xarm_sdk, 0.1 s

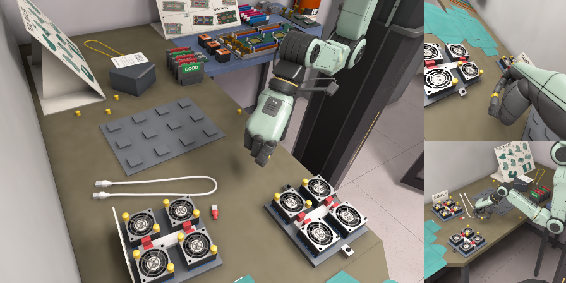R 465 106 80, 0 -1 -100, 94 34 0, 1, tips 22 41 128, 25 68 130, 8 53 76, -14 51 67. Base. Camera 889 398 594, -48 -55 -69, -79 61 5
arm.set_servo_cartesian([464.8, 106.3, 79.5, -179.9, 0.3, 110.0])
arm.set_gripper_position(6)
arm.move_thumb(22.5, 40.9, 128.2)
arm.move_index(24.8, 68.3, 130.4)
arm.move_middle(8.2, 53.3, 76.4)
arm.move_ring(-13.6, 51.0, 67.3)
base.move(0.0, 0.0, 0.0)

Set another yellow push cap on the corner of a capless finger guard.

arm.set_servo_cartesian([459.7, 158.1, 80.5, -179.9, -0.2, 110.0])
arm.set_gripper_position(0)
arm.move_thumb(23.1, 44.6, 127.0)
arm.move_index(25.5, 64.4, 128.4)
arm.move_middle(8.2, 53.4, 76.3)
arm.move_ring(-13.6, 51.0, 67.2)
